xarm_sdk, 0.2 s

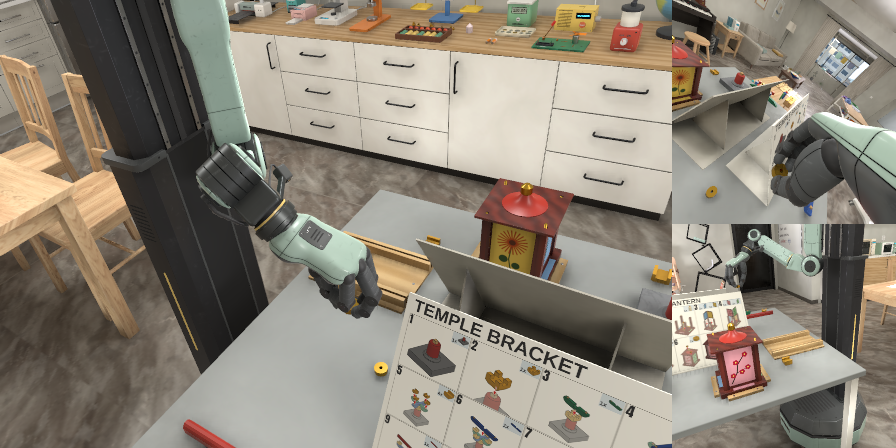R 428 -180 269, 8 4 -100, 99 10 9, 16, tips 20 38 148, 31 73 150, 8 74 149, -13 52 67. Base. Camera 744 -626 824, -47 65 -60, 85 51 -11
arm.set_servo_cartesian([427.8, -180.1, 268.6, 175.1, -1.7, 96.2])
arm.set_gripper_position(121)
arm.move_thumb(19.7, 37.8, 148.3)
arm.move_index(31.2, 73.0, 150.2)
arm.move_middle(7.5, 73.5, 149.1)
arm.move_ring(-13.4, 52.1, 67.5)
base.move(0.0, 0.0, 0.0)

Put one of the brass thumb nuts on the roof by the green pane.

arm.set_servo_cartesian([428.4, -173.7, 285.0, 175.8, -1.4, 99.1])
arm.set_gripper_position(11)
arm.move_thumb(21.3, 49.9, 144.6)
arm.move_index(29.5, 64.5, 147.4)
arm.move_middle(7.5, 70.1, 147.9)
arm.move_ring(-13.4, 52.2, 67.5)
base.move(0.1, 0.0, 0.0)
